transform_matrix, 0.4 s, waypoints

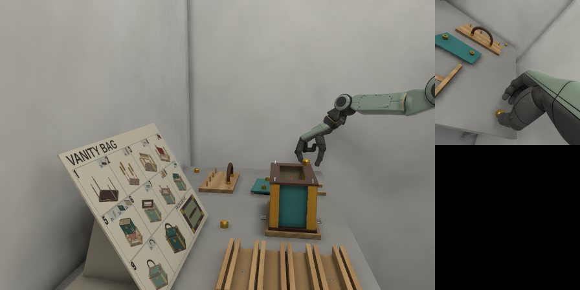R 627 -400 57, -1 1 -100, 97 -24 -1, 32, tips 20 30 149, 30 82 150, 8 82 150, -13 48 80. Base. Camera 746 968 373, 19 -97 -18, -98 -19 -1
matrix: 0.239 0.971 -0.006 0.627 0.971 -0.239 0.007 -0.400 0.006 -0.007 -1.000 0.057; gripper: 0.032; thumb: 0.020 0.030 0.149; index: 0.030 0.082 0.150; middle: 0.008 0.082 0.150; ring: -0.013 0.048 0.080
base: 0.000 0.000 0.000

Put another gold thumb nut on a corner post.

matrix: 0.240 0.971 -0.005 0.626 0.971 -0.240 -0.001 -0.408 -0.002 -0.004 -1.000 0.054; gripper: 0.033
